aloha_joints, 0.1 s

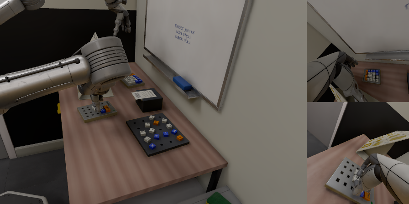R joints 102 45 -112 116 82 -15 14, 568 21 798, 2 2 -100, 16 99 3, 5, tips 17 36 123, 18 67 124, 7 48 71, -11 45 64. L joints 116 41 -96 47 -91 82 -122, 799 162 1113, 0 0 -100, -87 -50 0, 104, tips 9 10 133, 25 -112 135, 6 -113 135, -11 -113 131. Torso joints 569. Base. Camera 214 -817 1379, 56 65 -51, 79 -61 8
[2.020, 0.716, -1.667, 0.821, -1.594, 1.423, -2.136, 1.00, 0.009, 0.010, 0.133, 0.025, -0.112, 0.135, 0.006, -0.113, 0.135, -0.011, -0.113, 0.131, 1.784, 0.783, -1.963, 2.022, 1.431, -0.264, 0.247, 0.05, 0.017, 0.036, 0.123, 0.018, 0.067, 0.124, 0.007, 0.048, 0.071, -0.011, 0.045, 0.064, 0.569, 0.000, 0.000, 0.000]

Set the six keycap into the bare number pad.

[2.020, 0.715, -1.667, 0.820, -1.594, 1.423, -2.136, 1.00, 0.009, 0.010, 0.133, 0.025, -0.112, 0.135, 0.006, -0.113, 0.135, -0.011, -0.113, 0.131, 1.783, 0.783, -1.964, 2.020, 1.433, -0.263, 0.244, 0.01, 0.017, 0.038, 0.122, 0.018, 0.065, 0.123, 0.007, 0.048, 0.071, -0.011, 0.045, 0.064, 0.568, 0.000, 0.000, 0.000]
